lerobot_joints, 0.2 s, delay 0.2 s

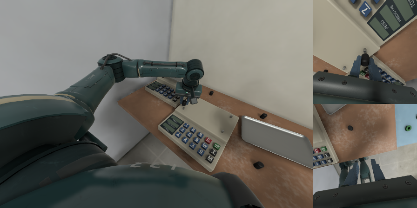R joints 94 71 -75 134 -76 102 76, 312 -261 213, 1 0 -100, -20 -98 0, 34. L joints 85 33 -87 96 72 -88 82, 522 142 115, 23 8 -97, -34 94 0, 21. Torso joints 384. Base. Camera 98 45 495, 60 39 -70, 55 -84 0
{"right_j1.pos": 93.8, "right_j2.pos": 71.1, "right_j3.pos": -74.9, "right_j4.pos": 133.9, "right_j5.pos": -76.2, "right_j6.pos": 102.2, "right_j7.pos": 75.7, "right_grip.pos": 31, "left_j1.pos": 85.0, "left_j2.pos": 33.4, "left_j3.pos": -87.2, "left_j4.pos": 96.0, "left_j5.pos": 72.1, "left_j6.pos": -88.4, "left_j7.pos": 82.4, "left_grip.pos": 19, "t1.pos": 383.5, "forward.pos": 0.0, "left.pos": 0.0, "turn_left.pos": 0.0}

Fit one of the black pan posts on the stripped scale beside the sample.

{"right_j1.pos": 93.8, "right_j2.pos": 71.1, "right_j3.pos": -74.9, "right_j4.pos": 133.9, "right_j5.pos": -76.2, "right_j6.pos": 102.2, "right_j7.pos": 75.7, "right_grip.pos": 31, "left_j1.pos": 84.8, "left_j2.pos": 32.7, "left_j3.pos": -87.2, "left_j4.pos": 95.4, "left_j5.pos": 72.1, "left_j6.pos": -88.3, "left_j7.pos": 81.8, "left_grip.pos": 9, "t1.pos": 383.6, "forward.pos": 0.0, "left.pos": 0.0, "turn_left.pos": 0.0}
